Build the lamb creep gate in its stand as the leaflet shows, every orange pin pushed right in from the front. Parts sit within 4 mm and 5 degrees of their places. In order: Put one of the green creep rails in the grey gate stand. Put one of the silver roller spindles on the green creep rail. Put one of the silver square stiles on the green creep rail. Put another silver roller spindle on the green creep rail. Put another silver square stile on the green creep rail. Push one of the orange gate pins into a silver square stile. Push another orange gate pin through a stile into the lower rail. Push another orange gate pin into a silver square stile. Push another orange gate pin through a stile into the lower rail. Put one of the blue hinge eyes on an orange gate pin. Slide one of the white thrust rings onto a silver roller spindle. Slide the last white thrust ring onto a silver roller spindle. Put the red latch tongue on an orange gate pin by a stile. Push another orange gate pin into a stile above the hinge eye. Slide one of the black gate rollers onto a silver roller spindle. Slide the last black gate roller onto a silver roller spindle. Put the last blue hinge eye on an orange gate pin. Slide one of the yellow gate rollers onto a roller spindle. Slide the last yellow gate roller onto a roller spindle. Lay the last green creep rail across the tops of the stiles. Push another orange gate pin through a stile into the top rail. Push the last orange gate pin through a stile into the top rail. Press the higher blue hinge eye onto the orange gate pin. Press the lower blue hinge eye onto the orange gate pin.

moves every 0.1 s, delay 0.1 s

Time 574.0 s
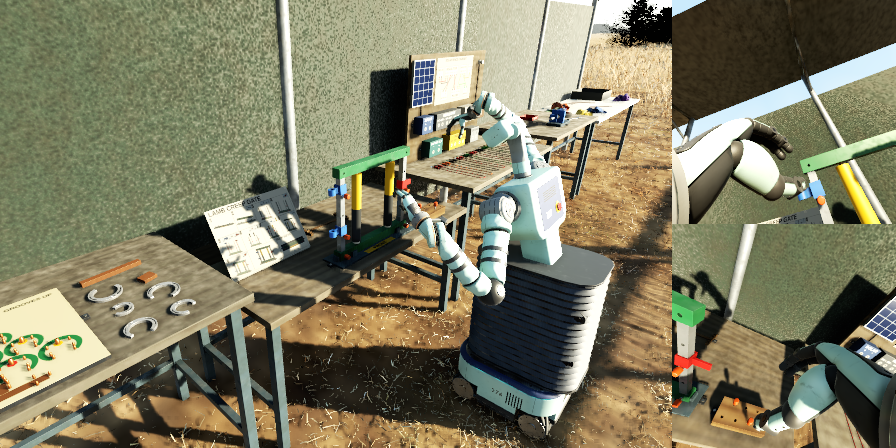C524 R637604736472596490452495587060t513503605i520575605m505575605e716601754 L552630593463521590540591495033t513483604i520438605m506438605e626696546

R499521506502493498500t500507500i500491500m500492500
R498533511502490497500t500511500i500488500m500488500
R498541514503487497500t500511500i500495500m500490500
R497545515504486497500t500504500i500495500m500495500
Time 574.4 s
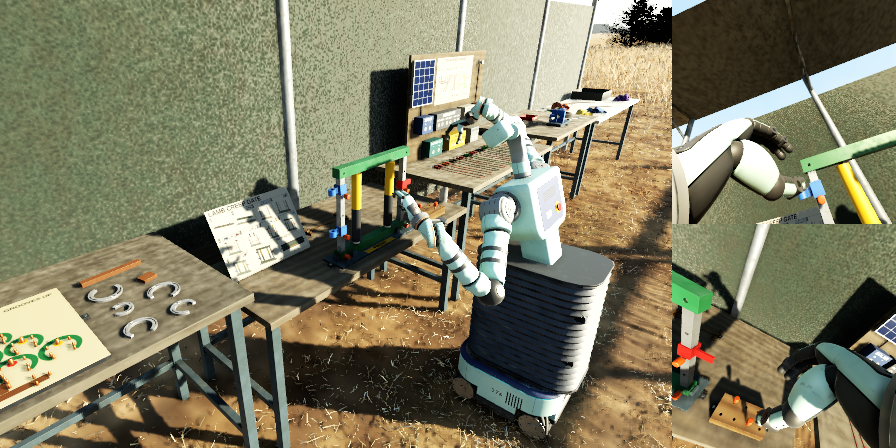C524 R635616740477597490441495581043t513511605i520565605m505566605e718612759 L552630593463521590540591495033t513483604i520438605m506438605e625696546

R496546514504486496500t500503500m500498500e504539513 Le499499500
R497545514503486496500i500498500m500498500e504539511
R497545514503486496500t501514497i500494499m500492498
R496546514503487496500t500502500i500499500m500499500
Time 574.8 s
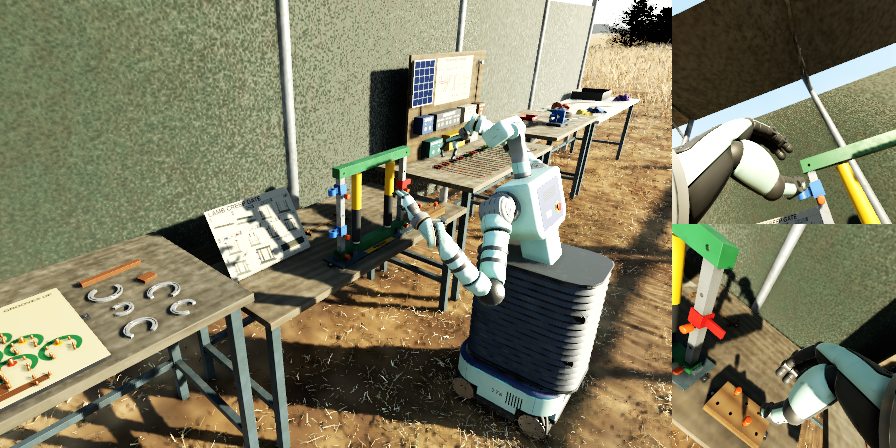C524 R634637747485598491425495565035t513515605i520563605m505562605e721628764 L552630593463522590540591495033t513483604i520438605m506438605e626696546

R496546514504487497500m500502500
R496545514504487497500
R496545514503488497500
R496545514503488497500
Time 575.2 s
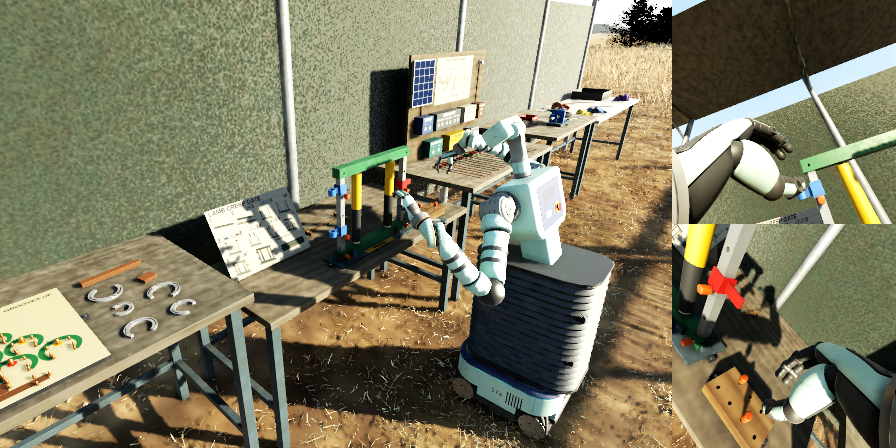C524 R632658753492599494413496549032t513517605i520561605m505562605e723642765 L552630593463522590540591495033t513483604i520438605m506438605e626696545

R496546513504488497500
R496546514504489497500e499534497
R496544513503489497500
R497535510503491498500
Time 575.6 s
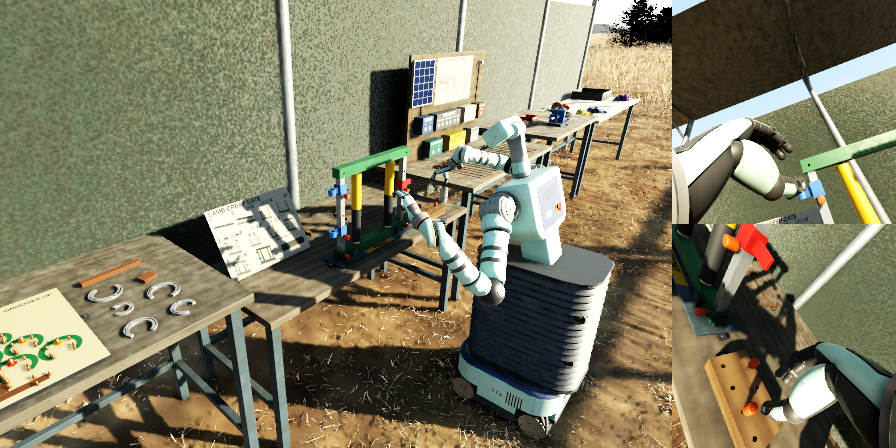C524 R630680760498600497405499532033t513517605i520562605m505562605e724656764 L552630593463522590540591495033t513483604i520438605m506438605e626696546

R498524507502494499500
R500512504501497499500
R501502501501499500500
hold
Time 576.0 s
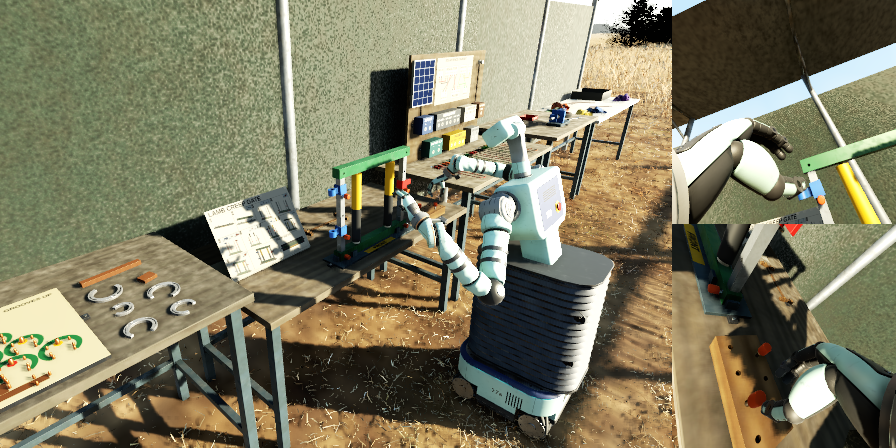C524 R629689763500600500403501524033t513517605i520562605m505562605e724660763 L552630593463521590540591495033t513483604i520438605m506438605e626696546

R501498499
hold
hold
R500498500
hold
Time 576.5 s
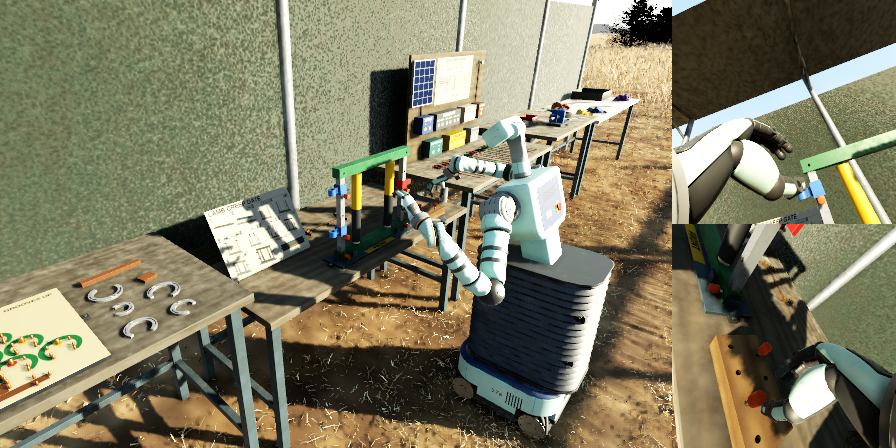C524 R629689762500600500403500524033t513517605i520562605m505562605e724660763 L552630593463521590540591495033t513483604i520438605m506438605e626696546

hold
hold
R502509500
R502519500
R502520500
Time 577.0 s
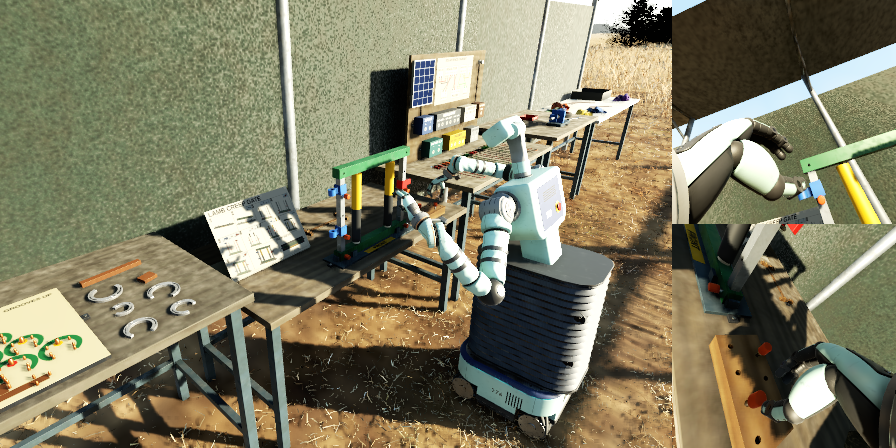C524 R629692763500600500403500524033t513517605i520562605m505562605e724663763 L552630593463521590540591495033t513483604i520438605m506438605e626696546

R501517500500500500500
R501513500
R501508499
R501503499
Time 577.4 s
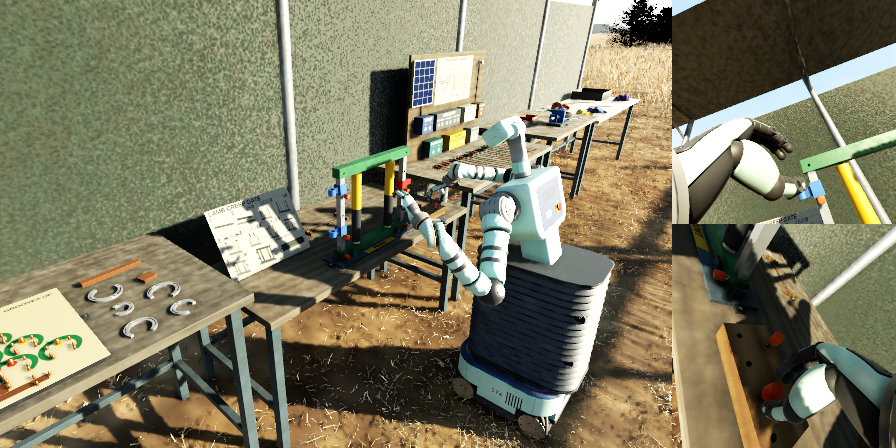C524 R629700763500600500403500524033t513517605i520562605m505562605e725666762 L552630593463521590540591495033t513483604i520438605m506438605e626696546

hold
hold
Rt500504500i500497500m500498500
Rt500506500i500495500m500495500
Rt500506500i500495500
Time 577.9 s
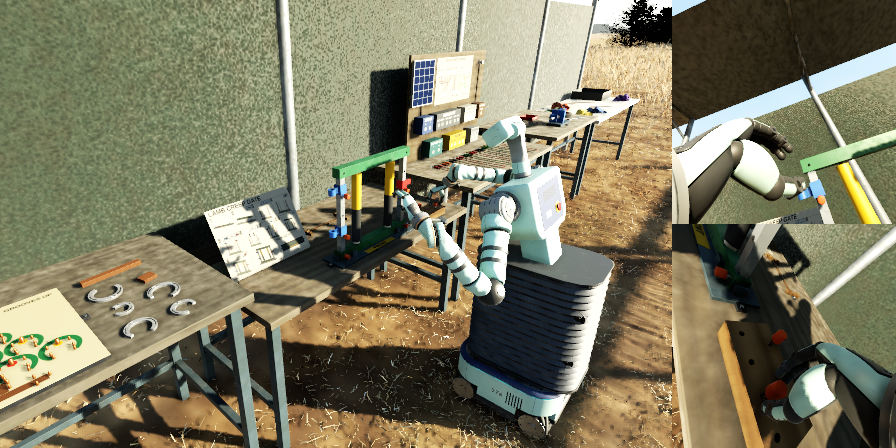C524 R629700762500600500403500524027t513520605i520559605m505560605e725666762 L552630593463521590540591495033t513483604i520438605m506438605e626696546

Rt500505500i500495500m500495500
Rt500505500i500495500m500495500
Rt500505500i500495500m500495500
Rt500505500i500495500m500495500
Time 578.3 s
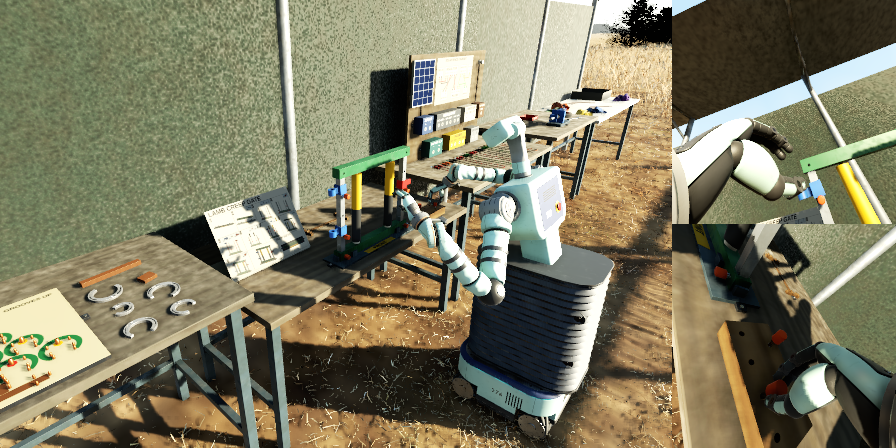C524 R629700762500600500403500524016t513525605i520553606m505554605e725666762 L552630593463521590540591495033t513483604i520438605m506438605e626696546

Rt500501500i500498500m500499500
Rt500506498i500498499m500499499
R501499500t500510496i499497498m500497498
Rt501513496i499495498m500495498
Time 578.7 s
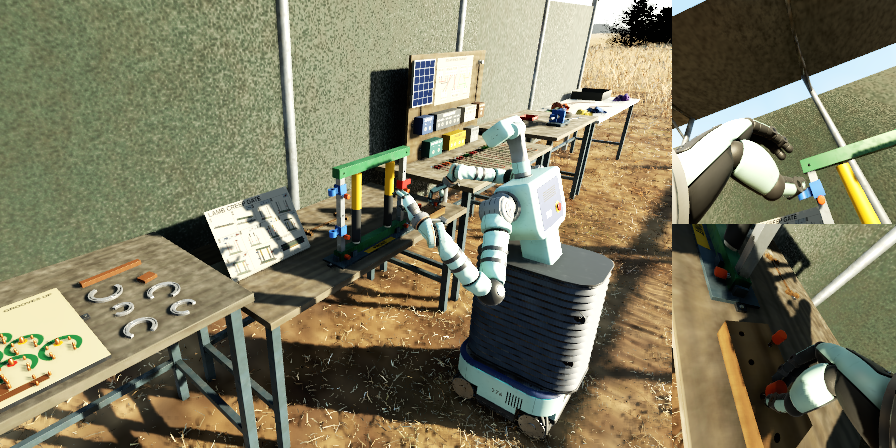C524 R629700763500600500403500524014t513527605i520552605m506554605e725666762 L552630593463521590540591495033t513483604i520438605m506438605e626696546

Rt501511496
Rt501510497
R501497500
R501495500
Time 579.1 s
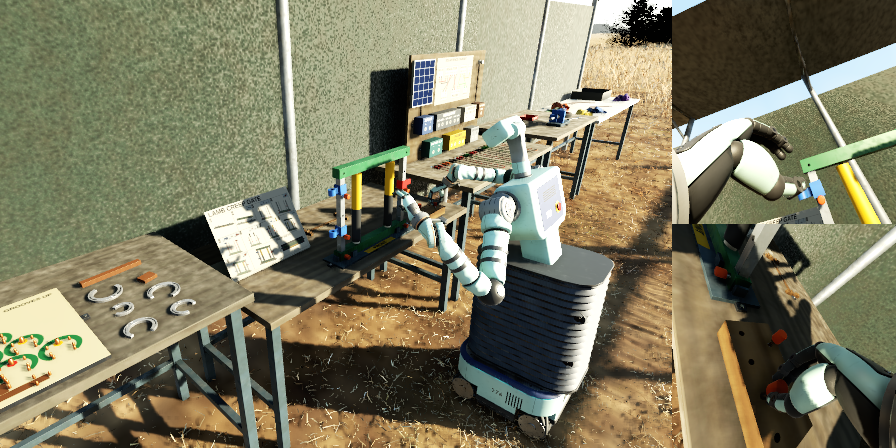C524 R629700763500600500403500524013t513527604i520552605m506554605e725666762 L552630593463521590540591495033t513483604i520438605m506438605e626696546

R501490500
R501485499
R501478499
R501472500
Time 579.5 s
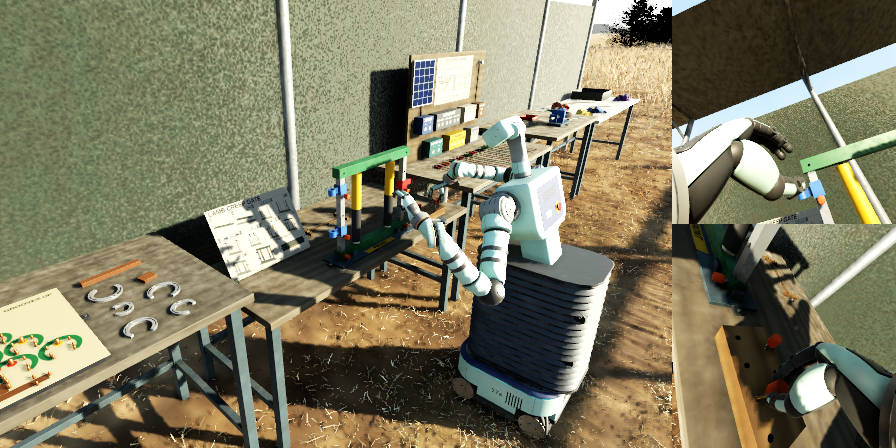C524 R629694762500600500403500524013t513527604i520552605m506554605e724663763 L552630593463521590540591495033t513483604i520438605m506438605e626696546

R501470500
R501472499
R501483500
R501494500
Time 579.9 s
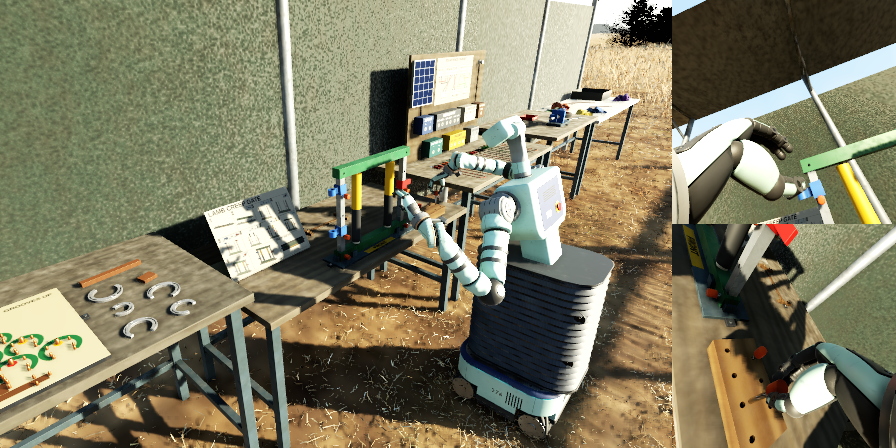C524 R629684762500600500403500524013t513527604i520552605m506554605e723657764 L552630593463521590540591495033t513483604i520438605m506438605e626696546

hold
hold
R499494495502500503500
R497490490506500506500
R495486484509499510500
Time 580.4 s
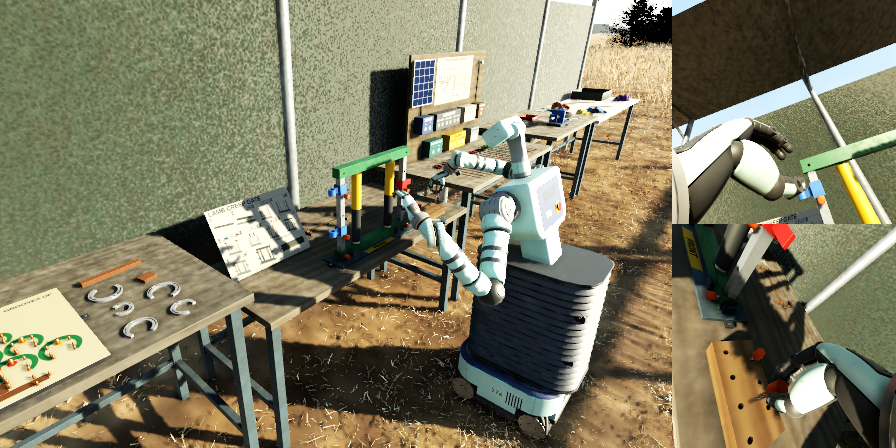C524 R628682761497600503403497524013t513527604i520552605m506554605e724657764 L552630593463521590540591495033t513483604i520438605m506438605e626696546

R493482480511499513500
R492480478512499514500
R492479476512499514500
R492478475512499514500
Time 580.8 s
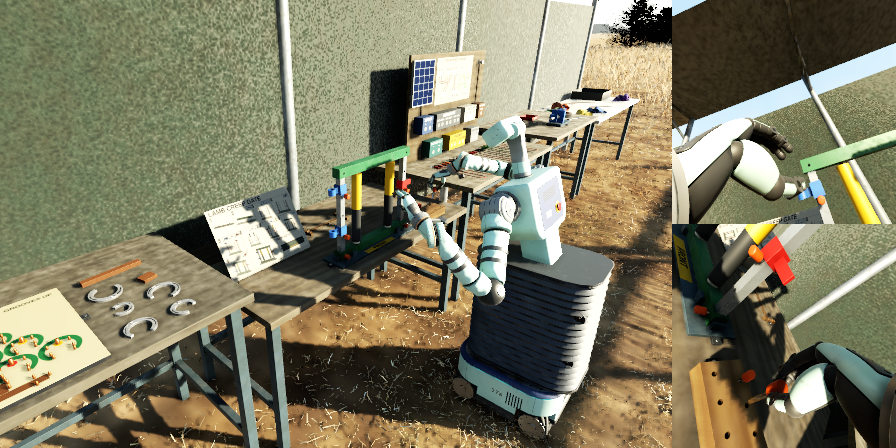C524 R624675753479596520405475520013t513527604i520552605m506554605e722660764 L552630593463521590540591495033t513483604i520438605m506438605e626696546

R492477475512499514500
R492477475512499514500
R492477474512499514500
R492476473512499514500
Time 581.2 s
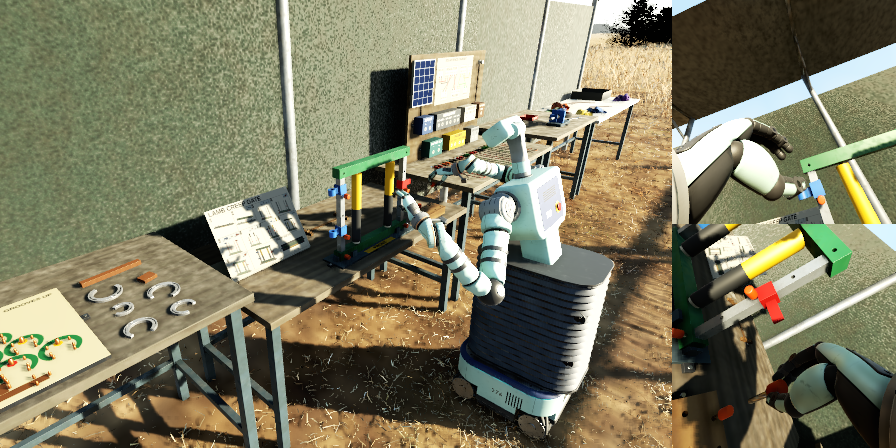C524 R619665743459583537413452512013t513527604i520552605m506554605e715664762 L552630593463521590540591495033t513483604i520438605m506438605e626696546

R491475473512500514500m499494497
R491474472512500514500
R491473472512500514500
R490472472512500514500
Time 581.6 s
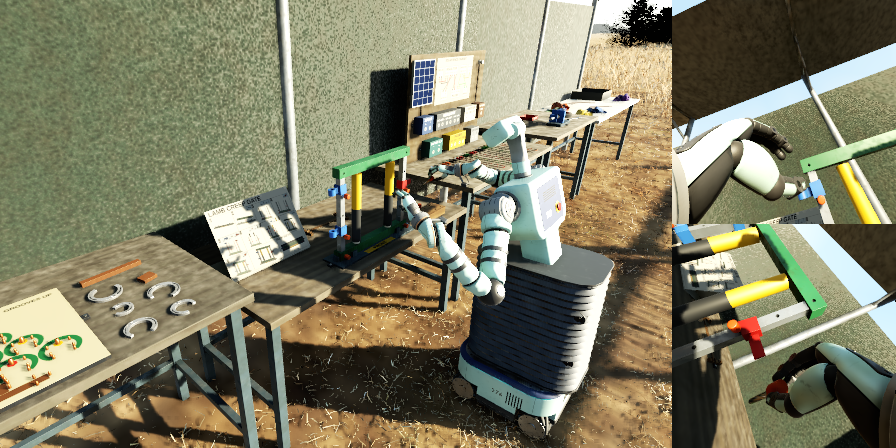C524 R614653731443565551425434501013t513527604i520552605m505553605e701668758 L552630593463522590540591495033t513483604i520438605m506438605e626696546

R490473472512500514500
R489472472512500514500
R488471473512500514500
R488470474512500514500e472487490
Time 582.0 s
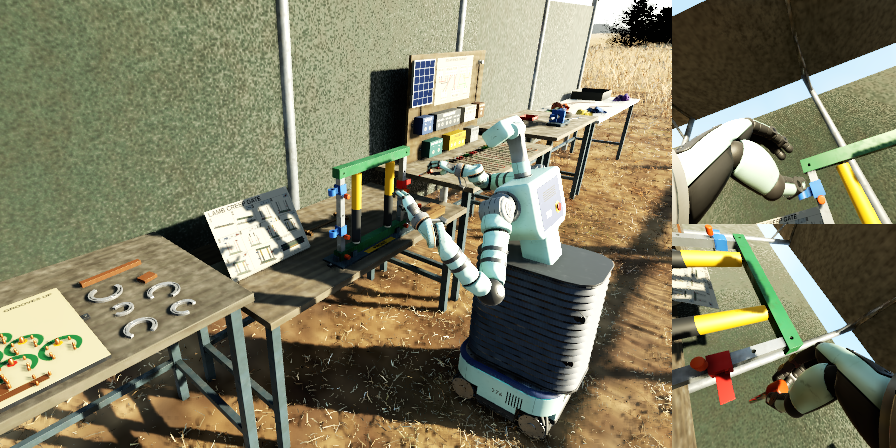C524 R608640719432541561440421487013t513527604i520552605m505553604e686669752 L552630593463521590540591495033t513483604i520438605m506438605e626696546

R488470475513500514500e474482491
R486469476513501514500e475481490
R485470478512501514500e478479489
R488475483510500511500
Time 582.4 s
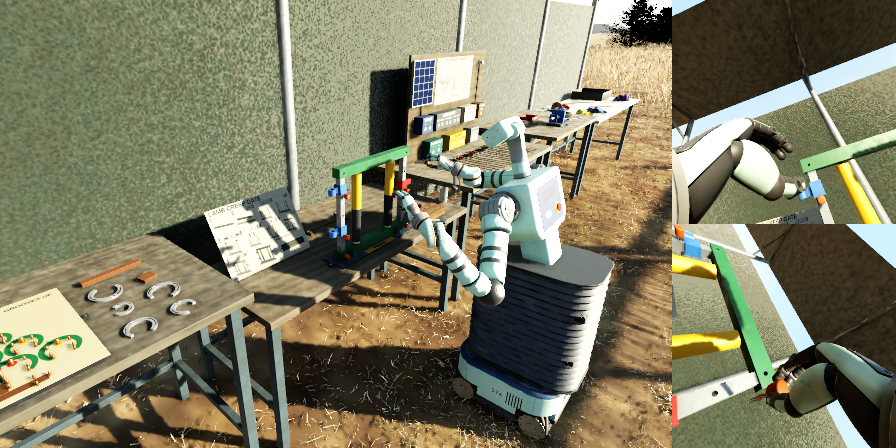C524 R600626708428513568458414471013t513527604i520552605m505553604e675660747 L552630593463522590540591495033t513483604i520438605m506438605e626696545

R492482489507500507500
R497490495503500504500
hold
hold
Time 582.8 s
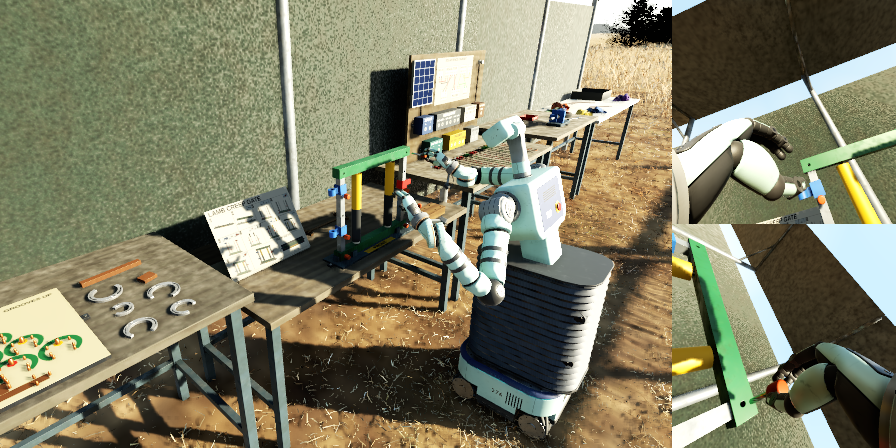C524 R597620704427500569466413464013t513527604i520552605m505553604e672657746 L552631593463521590540591495033t513483604i520438605m506438605e626696545

hold
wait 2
R502499501
hold
hold
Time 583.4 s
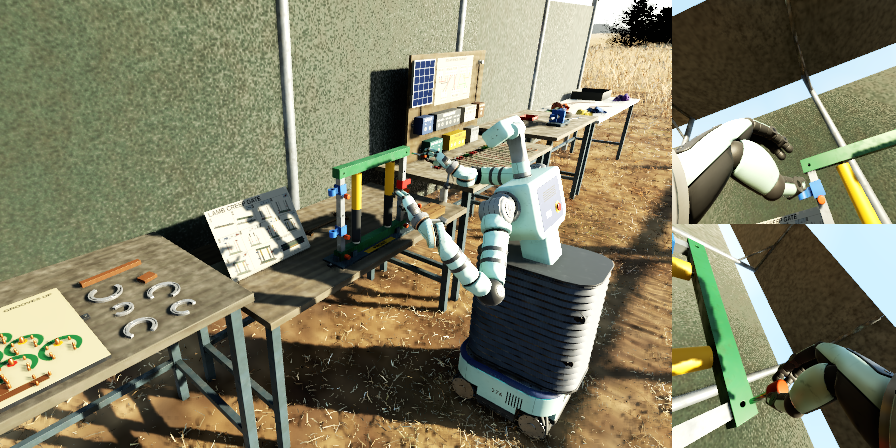C524 R597620704427500569466413464013t513527604i520552605m505553604e672657746 L552630593463521590540591495033t513483604i520438605m506438605e626696545

hold
R496498504
R492498508501500501500
R492499508
R493499507
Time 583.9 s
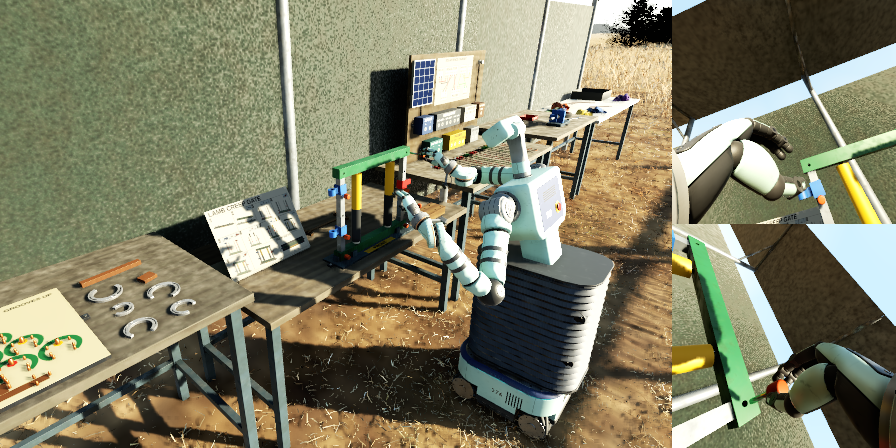C524 R594620706427499569466413463013t513527604i520552605m505553604e673656747 L552631593463521590540591495033t513483604i520438605m506438605e626696545

R496498505e502494503
R497498504
R497498504
R497498505
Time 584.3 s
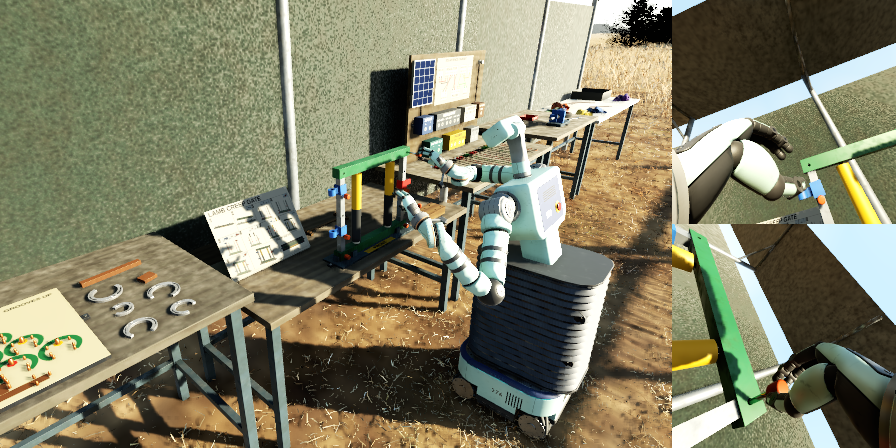C524 R592620709427499569466413463013t513527604i520552605m505553604e673654748 L552630593463521590540591495033t513483604i520438605m506438605e626696546

hold
hold
R501499500
hold
R501498500
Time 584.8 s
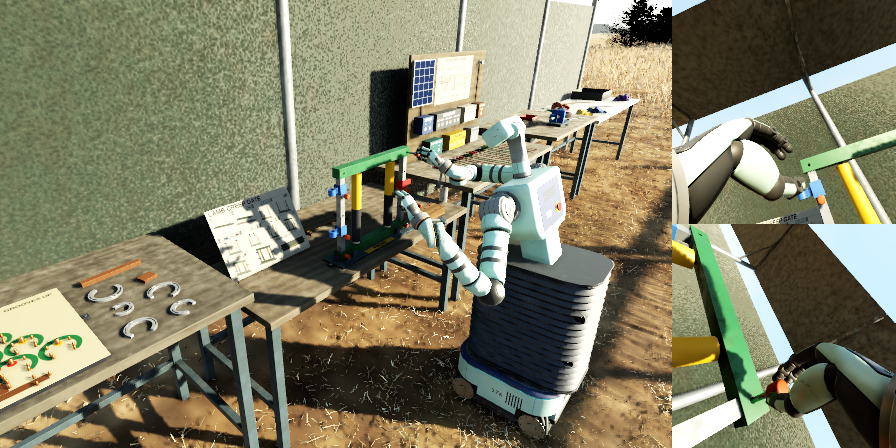C524 R590620710427499569466413463013t513527604i520552605m505553604e674654748 L552630593463521590540591495033t513483604i520438605m506438605e626696546

R498498504
R494498508
R492498509t499509497i499494498m500495498
R492498509
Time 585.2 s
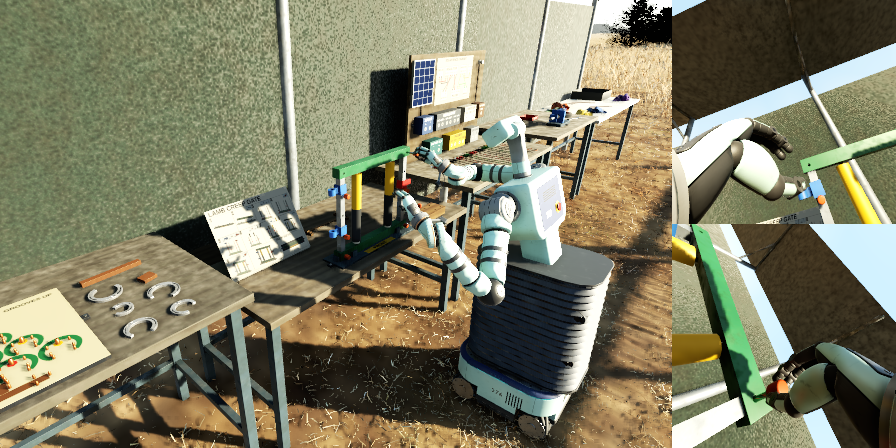C524 R588620712427499569466413463013t513527604i520552605m505553604e674653748 L552630593463521590540591495033t513483604i520438605m506438605e626696546

R492499508
R494499507e501494502
R496498506
R497497505
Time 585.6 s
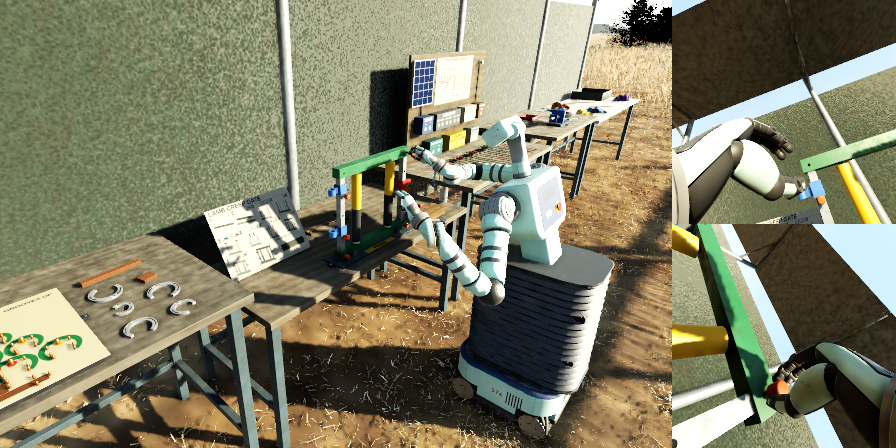C524 R584620716427499569466413463013t512527604i520551605m505553604e674651749 L552631593463521590540591495033t513483604i520438605m506438605e626696546

hold
Rt501510498m500496499
hold
hold
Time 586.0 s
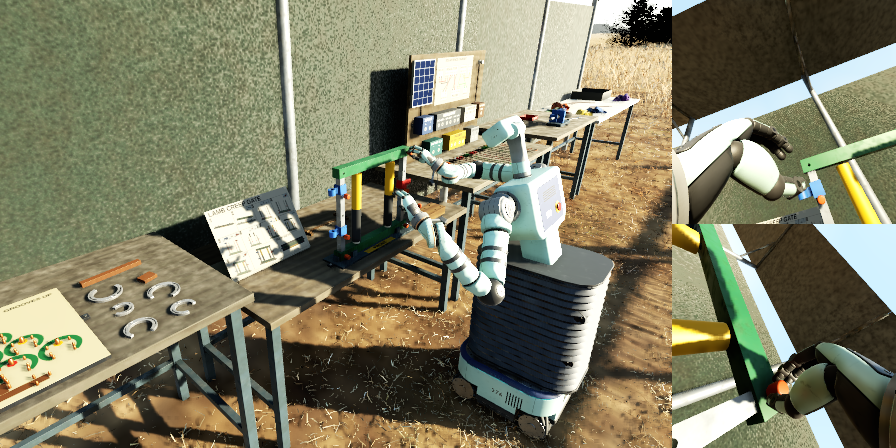C524 R583620717427499569466413463013t512526604i520551605m505553605e674651749 L552630593463521590540591495033t513483604i520438605m506438605e626696546

Rt501508498i499496499m500496499
Rt500503499i500499499m500499499
Rt500499500i500501500m500501500
Rt500499500i500501500
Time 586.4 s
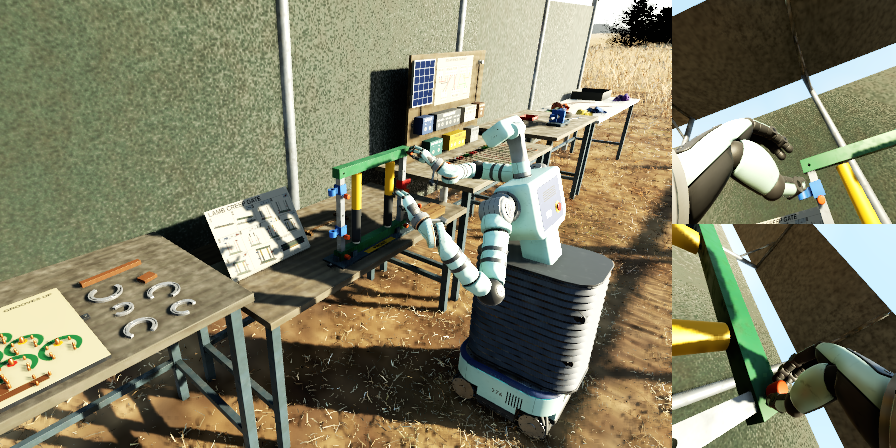C524 R583620717427499569466413463015t512526605i520552605m505554605e674651749 L552630593463521590540591495033t513483604i520438605m506438605e626696546

Rt500498500i500502500m500502500
R501499500t500498500i500503500m500503500
Rt500493499i500506500m500506500
Rt500492499i500507500m500506500
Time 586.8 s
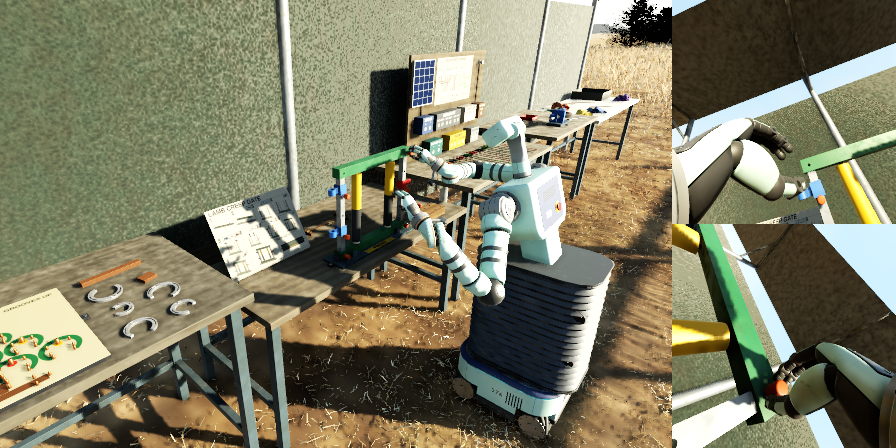C524 R583620717427499569466413463020t512523605i520555605m505556605e674651749 L552630593463521590540591495033t513483604i520438605m506438605e626696546

R502498500i500506500
Rt501497500
R503498499
R510498493
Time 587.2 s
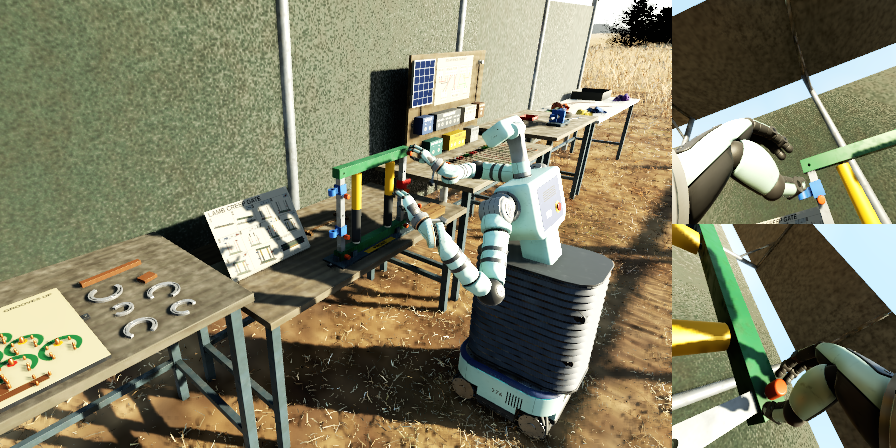C524 R583620717427499569466413463033t512516604i520561605m505562605e674651749 L552630593463521590540591495033t513483604i520438605m506438605e626696546

R517498487
R522496486499499500500
R525493491496499499500e503503503
R529484507491498496500e512497511
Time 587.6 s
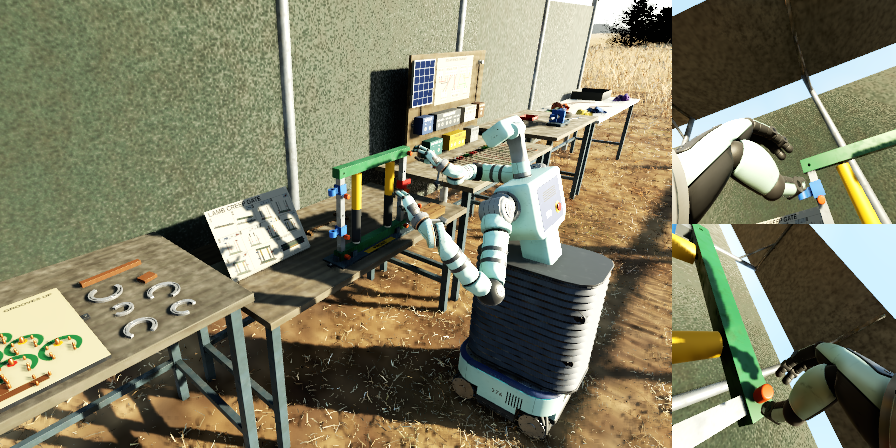C524 R591620711427501568466413464033t513516604i520562605m505562605e675654749 L552631593463521590540591495033t513483604i520438605m506438605e626696545

R531476523487496495500e523493518
R533473529486495495500e529490520
R534473528486495495500e531489519
R534475527487495496500e534488518
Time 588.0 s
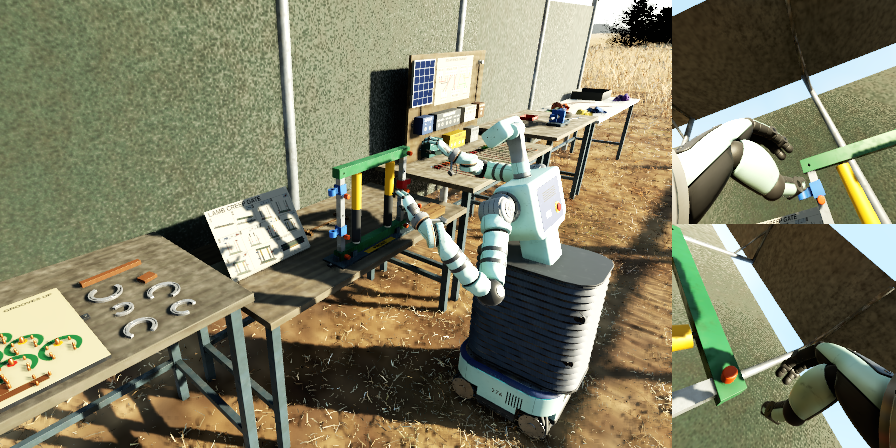C524 R604611720423519561461410479033t513516604i520562605m505562605e687649757 L552630593463521590540591495033t513483604i520438605m506438605e626696545

R535476526487495496500e537486517
R537476526487495496500e541485515
R539476525488495497500e547485513
R541478524488494497500e553486510
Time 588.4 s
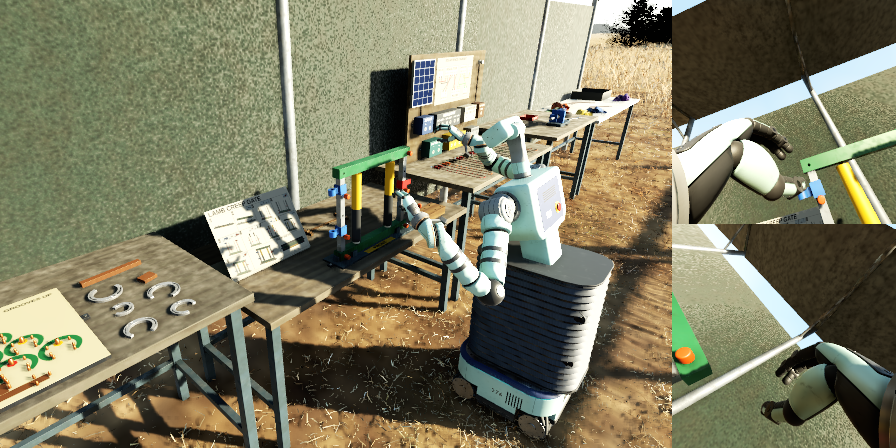C524 R620601732420535549457410494033t513516604i520562605m505562605e706642764 L552630593463521590540591495033t513483604i520438605m506438605e626696546

R543480524488493497500
R544482523488493498500
R544484521489493499500
R540488517491494499500
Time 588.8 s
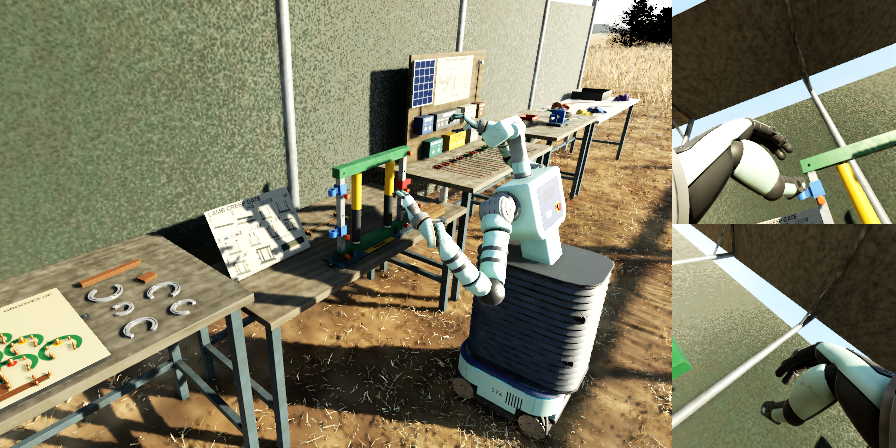C524 R639593741417545533454411505033t513516604i520562605m505562605e733639764 L552630593463521590540591495033t513483604i520438605m506438605e626696546

R536491514493494499500e534510493
R535494512494494500500e523520495
R535497511494494500500e516525496
R538500511494493500500e510529496
